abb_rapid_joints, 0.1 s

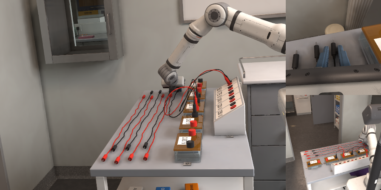R joints 19 60 80 -74 56 -49, 641 -387 17, -8 -82 -57, -100 9 0, 21. Torso joints 518. Camera 351 1624 516, 22 -94 -25, -97 -21 -9
MoveAbsJ [18.9,60.2,79.9,-74.4,55.8,-49.4], vmax, fine, tool0;
g_MoveTo 21.1;
Set_torso [518.3];

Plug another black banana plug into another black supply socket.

MoveAbsJ [18.9,60.1,80.1,-74.5,55.8,-49.3], vmax, fine, tool0;
g_MoveTo 0.1;
